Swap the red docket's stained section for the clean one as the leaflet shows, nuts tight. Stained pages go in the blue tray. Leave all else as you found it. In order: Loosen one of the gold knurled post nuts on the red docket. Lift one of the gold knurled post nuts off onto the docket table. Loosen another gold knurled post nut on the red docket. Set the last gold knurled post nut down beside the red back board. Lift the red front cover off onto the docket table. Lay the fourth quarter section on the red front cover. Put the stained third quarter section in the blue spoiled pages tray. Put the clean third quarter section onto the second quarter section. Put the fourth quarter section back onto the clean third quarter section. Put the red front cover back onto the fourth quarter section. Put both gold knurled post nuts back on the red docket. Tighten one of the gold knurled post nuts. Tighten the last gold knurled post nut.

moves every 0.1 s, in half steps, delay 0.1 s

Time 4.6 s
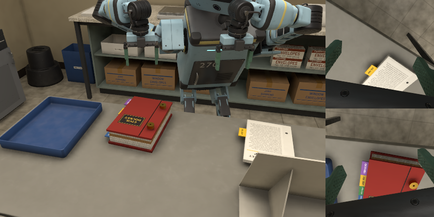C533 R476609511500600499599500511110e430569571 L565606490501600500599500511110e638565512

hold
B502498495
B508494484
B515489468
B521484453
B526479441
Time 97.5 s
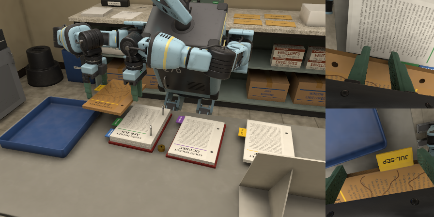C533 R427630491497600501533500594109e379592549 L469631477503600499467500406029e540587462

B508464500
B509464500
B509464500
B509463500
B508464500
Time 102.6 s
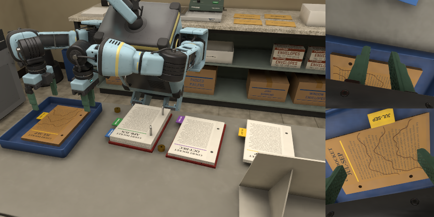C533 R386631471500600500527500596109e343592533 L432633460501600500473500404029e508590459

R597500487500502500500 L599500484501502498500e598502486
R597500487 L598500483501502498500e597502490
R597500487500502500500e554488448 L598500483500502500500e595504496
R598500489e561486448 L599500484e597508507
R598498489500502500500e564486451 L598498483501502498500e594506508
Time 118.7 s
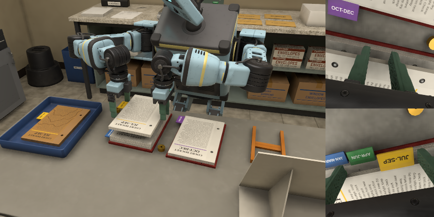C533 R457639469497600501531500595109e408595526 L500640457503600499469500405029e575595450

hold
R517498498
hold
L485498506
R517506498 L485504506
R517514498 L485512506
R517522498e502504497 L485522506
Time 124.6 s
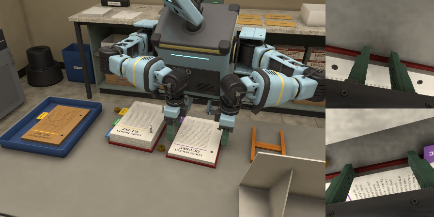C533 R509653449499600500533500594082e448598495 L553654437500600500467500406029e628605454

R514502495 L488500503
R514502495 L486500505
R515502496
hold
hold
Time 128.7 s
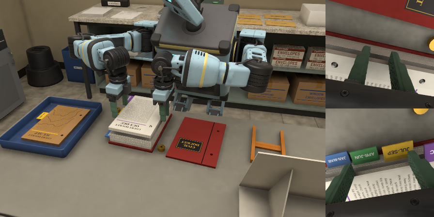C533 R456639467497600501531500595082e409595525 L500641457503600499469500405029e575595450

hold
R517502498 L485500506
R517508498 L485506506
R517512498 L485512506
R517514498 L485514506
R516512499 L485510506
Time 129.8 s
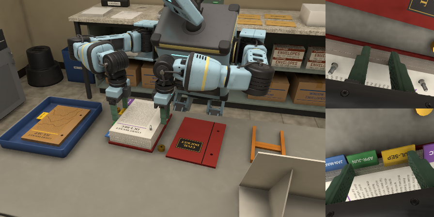C533 R456643468499600500530500595082e408597527 L500644457501600500469500405029e576597449

hold
hold
R497484500500502500500 L500484500
R500466500500502500506 L503468500500502500500e503474502
R514452495 L512454497e512470501
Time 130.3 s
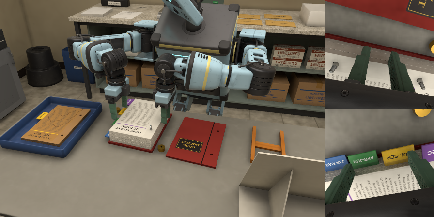C533 R455641468499600500531500595082e407597527 L501642457500600500469500405029e577597449

R531448488500500500507 L526450492e521474498
R557464480502502501500 L549462482e545486494
R579478471500502500506 L569476472500502500500e566494492
R591492468 L584492468e579502491
R597498467500502500506 L588500469e585506496
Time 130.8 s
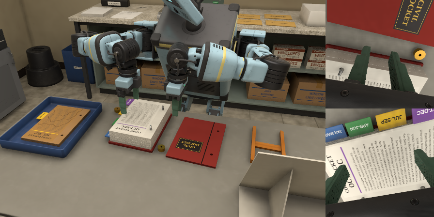C533 R472631462499600500532500595101e419590515 L515632451500600500468500405029e591591448

R597502467 L591500468e589506501
R597502467500500500503 L591498465e587506507
R594506468 L591500465500502500500e586508512
R584516471498502499500 L590502467e582510517
R561534478 L584508471e576512519
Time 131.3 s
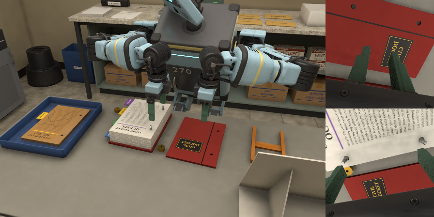C533 R498633453499600501533499594110e439589501 L540633441500600500467500406029e616594450

R537548488 L575516473
R516550495 L553536480501502498500
R504540498500502500500 L531550486
R500522500 L515548494
L504536498
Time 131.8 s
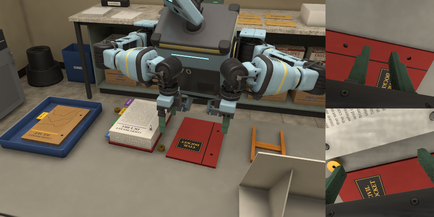C533 R503644451499600501535499594110e442595498 L553642436500600500466500406029e627600453

L500520500
hold
hold
hold
R503506500 L503506500
R508516499499498502500e503502500 L507514500
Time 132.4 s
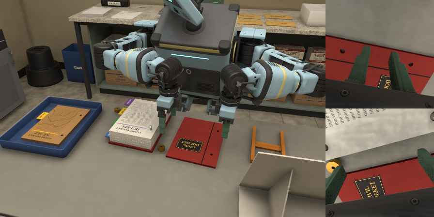C533 R503643451499600501535500594110e442595498 L553645436500600500466500406029e627601453

R514526498e507504498 L512526501
R516532499500498500500 L513534502500498500500
R511536498 L510538503
R508536499 L506534502e509508504
R507530498 L499528502
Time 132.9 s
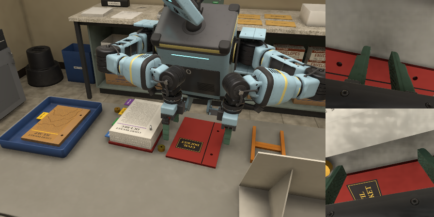C533 R506652451499600500533500594110e445598497 L556653437500600500467500406029e630604455

R510520497 L492518501
R514510495 L486510505
R516504495 L484504505
R514500495 L486502505
R514500495 L486502505
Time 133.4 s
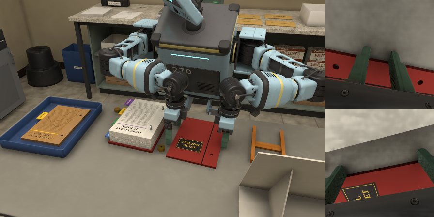C533 R508655450498600501533500594110e448600495 L554656437502600500467500406029e629605454

L486502505500500503500
hold
hold
R514488495 L486490505
R514472495 L486474505
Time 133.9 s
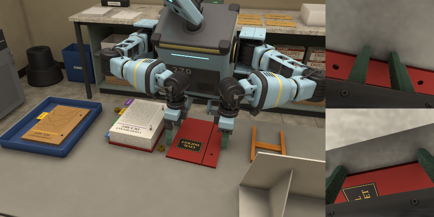C533 R508655450497600501533500595110e448600495 L554656437503600499467500406029e628605454

R515448496 L485448506
R514428498 L485428506
R514418498e505456504 L482420507
R508420499 L478420509
R492436504 L462434514e472464491
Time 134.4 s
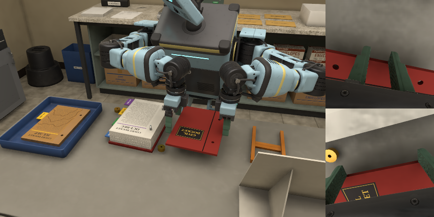C533 R508639450496600501532500595110e449593495 L554641437503600499468500405029e627600453

R470454513498502493500 L440454523
R447474520 L416474529
R429488525e429496535 L399490535
R422496527498500493500 L392498537
R421498529 L391498539
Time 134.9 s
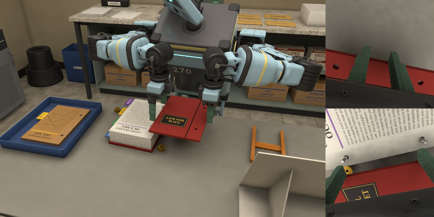C533 R491632455497600501532500595110e436588502 L537633443503600499468500405029e614593450

R423498530499500494500 L390498540502500507500e407490491
R423498530 L390498540
R423498530e437506558 L391498539500500507500
R421498529e439508562 L391498539
R424498528499500494500e447506560 L394498538
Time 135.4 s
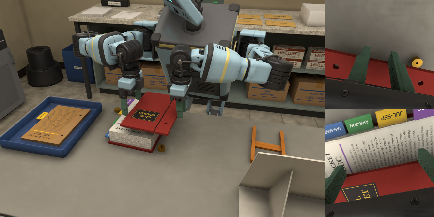C533 R466632464497600500531501595110e417590517 L512633452504600499469501405029e589591448

R434500525 L401498536501500508500
R454498518499500494500 L421500529
R474496511 L444498521
R496498505 L465498514
hold
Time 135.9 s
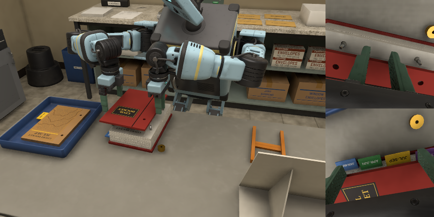C533 R449632470497600501531501595110e406592530 L495634458503600500469501405029e570591452

hold
L485496506
hold
R524498495 L491496506500498507500
R530500493 L499498504
R538502489499498494500 L507502500
R544506488 L513506500502498507500
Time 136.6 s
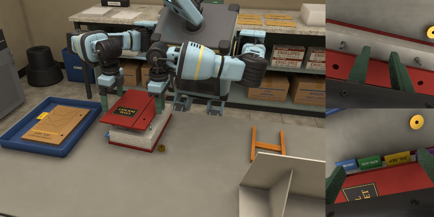C533 R450633470496600501531500595110e406593530 L496634458503600499469500405029e571591452

R540512490 L507512500e522502494
R530518493498498493500 L500516503e512502497
R524520495 L491516506e504508498
R520520497 L488518506e501512498
R517516498 L485516506e498512499
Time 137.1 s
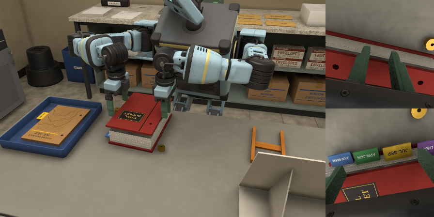C533 R455637468496600501530500595110e408594526 L501638457503600499470500405029e576593450

R517512498 L485510506e496510499
Le496508499
Re502500497
hold
hold
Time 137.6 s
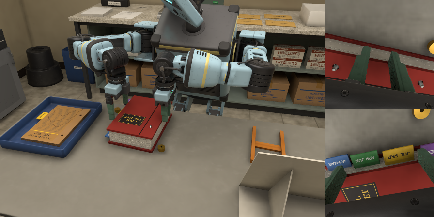C533 R455640468496600501530500595110e408596526 L501641457503600499470500405029e576594450

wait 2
R517498498498500493500
hold
R517500498 L485498506
L485500506
R517502498 L485502506
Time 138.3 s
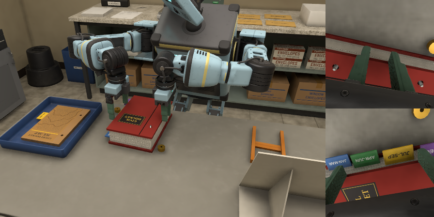C533 R455640468497600501530500595110e408595526 L501641457503600499470500405029e576594450

R514502498 L486502505
R504502501 L496500502
R496500502 L506498499
R495498504 L508498499
hold
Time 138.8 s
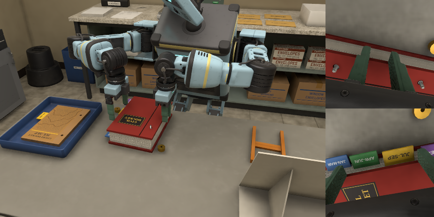C533 R455640468498600500530500595110e407596527 L502642457501600500470500405029e578595449

hold
hold
R499488502500500500494 L500486497500500500503
R498476506500500500469 L497474490500500500511
R494468521 L495468474
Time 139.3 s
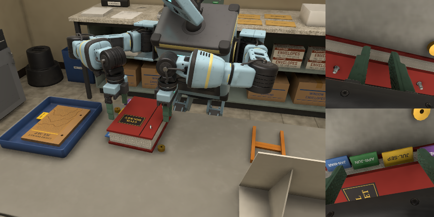C533 R454638469499600500530500595097e407595529 L502640456500600500470500405039e578593449

R488470539500500500465 L492470454500500500508
R484480558 L485480429
R481494573500500500485e469494562 L482494414
R481506573 L483506415
R484512565501500498500 L485510426
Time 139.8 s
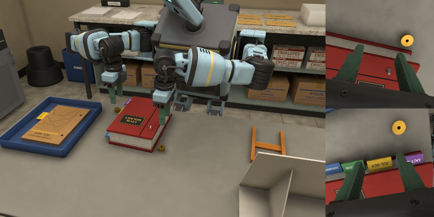C533 R451633481499600499530501595050e402594538 L499635441500600501470501405048e575592450

R489514544 L491514448
R495514524 L494516471497500500503
R498508509 L498510486
hold
hold
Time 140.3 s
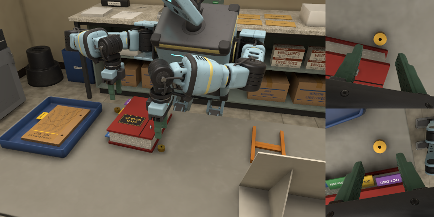C533 R448637491500600500530501595050e398596548 L496638429500600500470500405051e570594451

R500500500
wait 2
R500508500500500500486 L500508500500500500485
R500518500 L498520499e503506500
R498536499 L498536499e506510499
R498548499 L500548500
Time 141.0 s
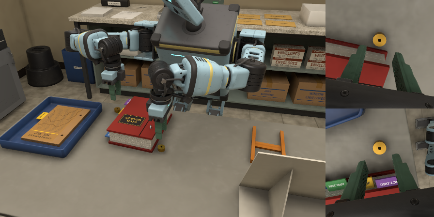C533 R448639491500600500530500595036e397597548 L496641429500600499470499405036e570595451

R501554498 L500556500
R502556501 L500556500
R500546500 L500544500
R500534500 L500534500
R500522500 L500522500
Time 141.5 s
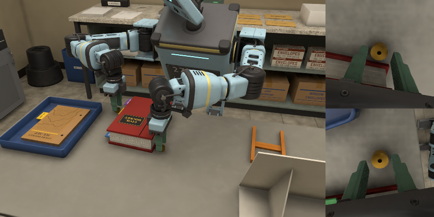C533 R448653491500600500530500595036e397603549 L496654429500600500470500405036e571602451

R500512500 L500512500
L500506500
hold
hold
R500500500500500500464 L500500500500500500464
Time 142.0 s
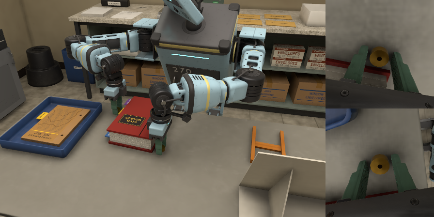C533 R448655491500600500530500595036e397604549 L496656429500600500470500405036e571603451

hold
hold
hold
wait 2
R500488500 L500486500
R500472500 L500468500
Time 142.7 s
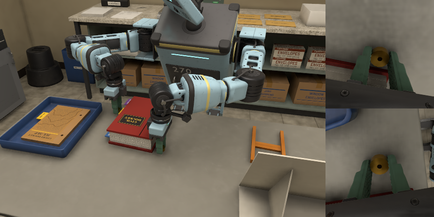C533 R448655491500600500530500595025e397604549 L496656429500600500470500405025e571603451

R500450500 L500444500
R498432499 L499426502500496500500e499456504
R498422499 L498420506500484500500
R495422496 L495428514501470498500
R482432487e505466496 L487450530502464501500e489482504
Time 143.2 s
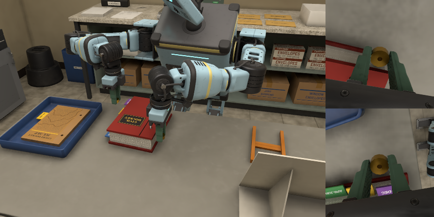C533 R448641491500600500530500595025e397598548 L496641430500600499475499403025e570595451

R468442476 L480472543502462501500e492484504
R457454468 L483492540500462500500e490488503
R451466466 L486498532500458500500e493494502
R459478472 L492504517501434498500e494500501
R473486480 L498502506503408500500e500498500
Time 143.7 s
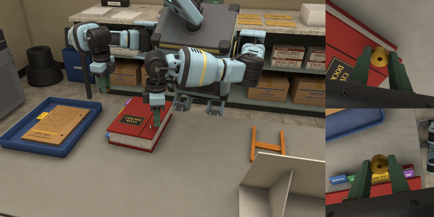C533 R438626484500600500530500595025e399592547 L492634439500600500518500402025e567591453

R487494488 L500500500502394501500
L501498498500392500500
L500500500500394500500e499492502
L499500502500394500500
L500498500500394500500
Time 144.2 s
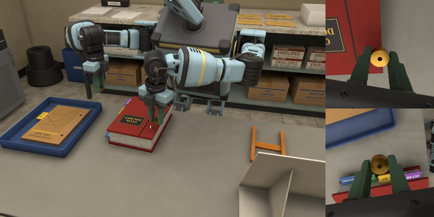C533 R435624482500600500530500595025e399591546 L492634440500600500592500461025e568589453

L500500500502394501500e502490501
L500500500502394501500
L500498500500392500500
L500498500500392500500
L500500500500394500500e499490502
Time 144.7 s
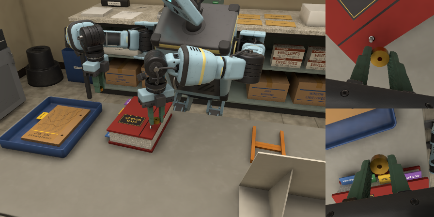C533 R435624482500600500530500595025e399592546 L492634440499600500587500549025e568588453

L500500500500394500500
L500500500500400500500
L500500500500438500500
L500500500500478500500
hold
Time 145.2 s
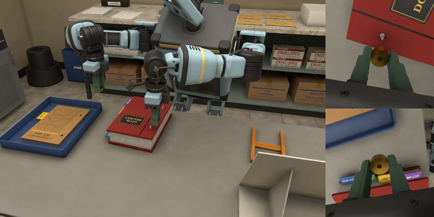C533 R435624482500600500530500595025e399592546 L492634440500600499518501598025e568587453

hold
L488500503
L475502504e474494511
L472506504
L478508503
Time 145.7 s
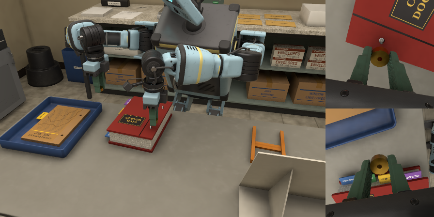C533 R435624482500600500530500595025e399591546 L489634440500600500517500599025e564586455

L489512502
L500510500
L506510499
L506510499
L502512501
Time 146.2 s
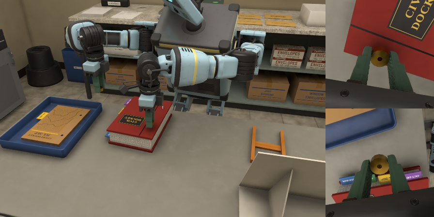C533 R435624482500600500530500595025e399591546 L487637440500600499517501599025e563588455

L499512502
hold
L500502500
hold
hold
R500500500500462500500 L500502500500546500500
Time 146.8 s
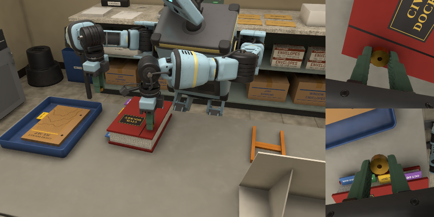C533 R435624482500600500530500595025e399591546 L487639441500600500517500599025e563589455

R500500500500422500500 L500502500500592500500
R500500500500408500500 L500502500500608500500e503504500
R500498500500408500500 L500502500500608500500
R500500500500408500500e500502500 L500502500500610500500
R500500500500408500500 L500502500500610500500
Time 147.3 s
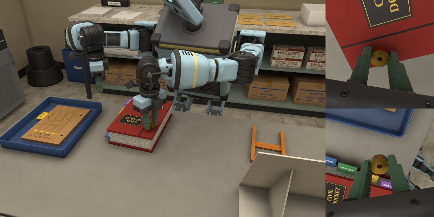C533 R435624482500600500467500594025e399593546 L487639440500600500579500561025e563590455

R500498500500408500500e500494503 L500502500500610500500e499504502
R500500500500408500500e500486507 L500502500499610502500
R500500500500408500500 L500502500499608502500
R500500500501408498500 L500502500500608500500e500504500
R500498500501408498500 L500502500500610500500
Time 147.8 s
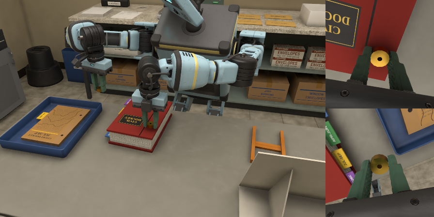C533 R435624482499600500404500527025e399592546 L487639440500600500589500454025e563592454

R500500500500414500500 L500502500500608500500
R500500500500446500500 L500502500500608500500e500504500
L500502500500610500500
R500500500500498500500 L500502500500610500500
L500502500499608502500e501502498
